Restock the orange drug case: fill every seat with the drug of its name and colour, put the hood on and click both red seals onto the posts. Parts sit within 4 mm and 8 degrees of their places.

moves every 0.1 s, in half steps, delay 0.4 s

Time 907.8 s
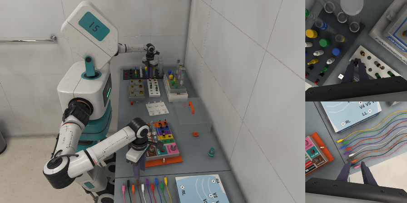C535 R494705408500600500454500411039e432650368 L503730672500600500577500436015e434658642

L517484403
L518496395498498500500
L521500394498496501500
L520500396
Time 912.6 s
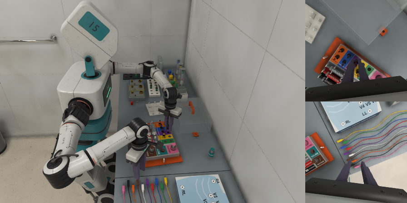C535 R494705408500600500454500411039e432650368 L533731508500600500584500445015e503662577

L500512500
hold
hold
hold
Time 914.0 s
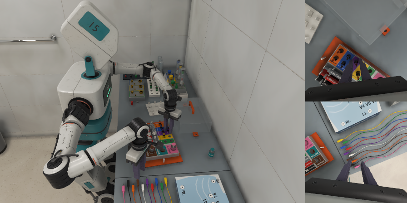C535 R494705408500600500454500411039e432650368 L533730508500600500584500445024e503661577

L487502608500502502500
L485504607
L486504605502502500500e452494583
L488504606
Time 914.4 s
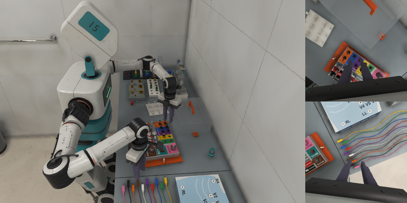C535 R494705408500600500454500411039e432650368 L531718523500600500583500444029e499656591

L488504606501502502500
L487504608500502502500
L487504608500502500500
L487504608502502500500
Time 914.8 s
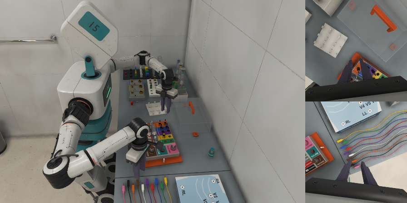C535 R494705408500600500454500411039e432650368 L529719547501600500582499443029e488656611

L488504606502502500500
L488504606502502500500
L485504607502502500500
L485504607500502500500
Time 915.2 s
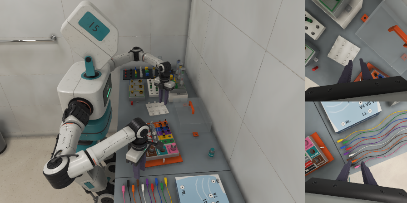C535 R494705408500600500454500411039e432650368 L526720571500600499581499442029e474657626

L487504608500502500500
L488504606502502500500
L488504606502502500500
L487504608502502500500
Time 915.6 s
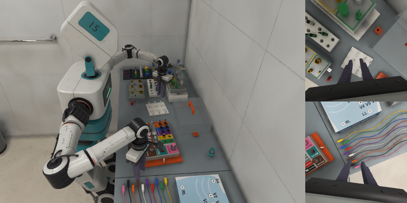C535 R494705408500600500454500411039e432650368 L523721595500600499580499440029e459658635

L487502608502502500500
L488502606
L487504608500502500500
L487504608
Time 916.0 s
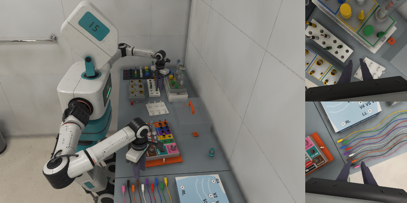C535 R494705408500600500454500411039e432650368 L520722619500600500579500439029e448658639

L487504608502502500500
L488504606502504500500
L488504604
L489504600502502499500
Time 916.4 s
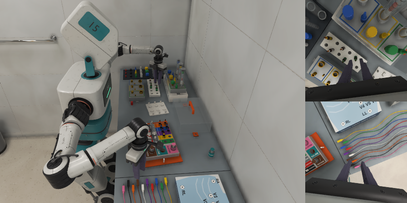C535 R494705408500600500454500411039e432650368 L518722640500600499579500438029e442658641

L491504580
Re500500502 L495502556e517494496
L499500529
hold
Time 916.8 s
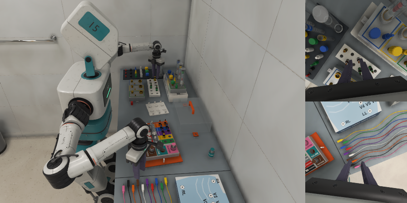C535 R494705408500600500454500411039e432650368 L515723666500600499577499437029e444658640

hold
L500500500
L500504500
L500516500
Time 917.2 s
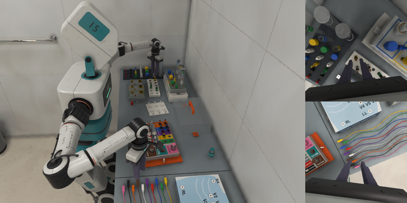C535 R494705408500600500454500411039e432650368 L514723673500600499577499436029e447657640

L500530500
L500540500
L502544500
L500540500
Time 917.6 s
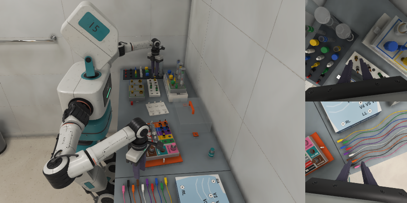C535 R494705408500600500454500411039e432650368 L514724673500600500577500436029e446658640

L500530498
L500516498500502500500
hold
hold
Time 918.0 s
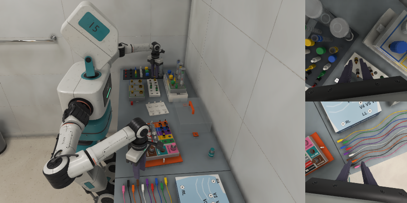C535 R494705408500600500454500411039e432650368 L514734673500600500577500436029e447659640

L500500500500500500483
hold
hold
hold
